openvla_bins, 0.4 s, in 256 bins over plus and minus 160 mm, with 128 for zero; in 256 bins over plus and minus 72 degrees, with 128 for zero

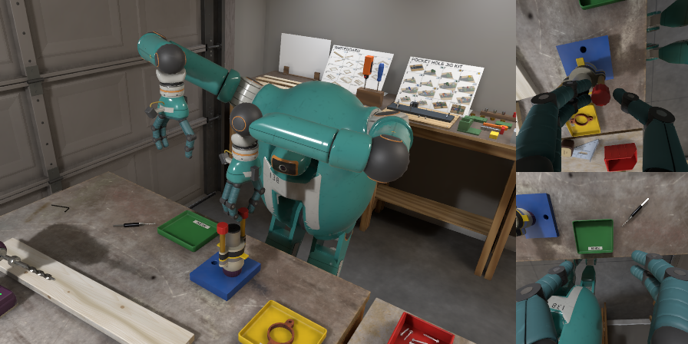R -222 -65 1096, -4 89 46, -82 -29 49, 79, tips 0 -49 145, 12 48 146, -12 48 147. L -36 94 992, -4 89 45, 75 -27 61, 29, tips 0 24 145, 12 -22 147, -12 -22 146. Base. Camera 721, 4 -89 -45

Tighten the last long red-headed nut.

128 128 128 128 128 128 162 128 128 128 128 128 128 128 128 128 127 127 128 132 47 86 61 128 127 129 128 128 128 128 128 128 128 128 128
